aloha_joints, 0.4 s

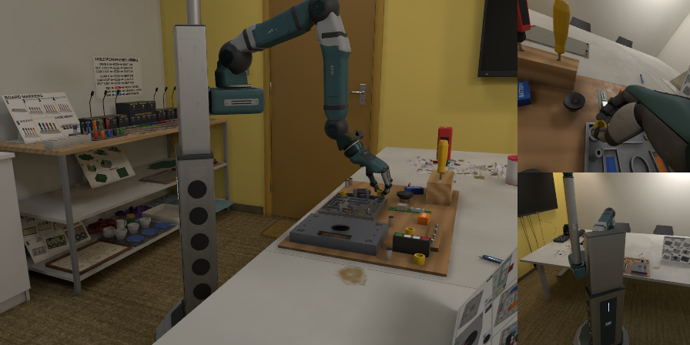R joints 42 61 117 -39 31, 455 -315 57, 31 13 -94, 41 -91 0, 15, tips 15 32 124, 21 61 125, 4 62 125. Torso joints 737. Base. Camera -194 -1507 416, 21 95 -22, 98 -22 -1
[0.733, 1.070, 2.035, -0.686, 0.533, 0.15, 0.015, 0.032, 0.124, 0.021, 0.061, 0.125, 0.004, 0.062, 0.125, 0.737, 0.000, 0.000, 0.000]

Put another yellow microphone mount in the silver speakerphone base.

[0.734, 1.087, 2.023, -0.685, 0.534, 0.00, 0.015, 0.037, 0.122, 0.021, 0.058, 0.124, 0.005, 0.058, 0.124, 0.737, 0.000, 0.000, 0.000]
